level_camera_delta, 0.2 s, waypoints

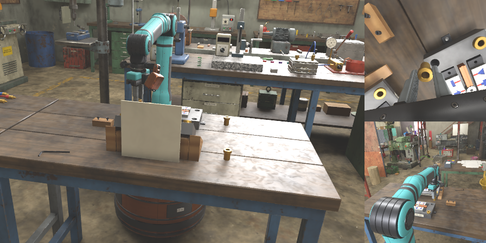R -163 415 1294, 0 100 0, 40 0 92, 26. Base. Camera 524, 2 36 93, 100 -5 0

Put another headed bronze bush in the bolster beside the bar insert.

R518510515500500499475 B500500500
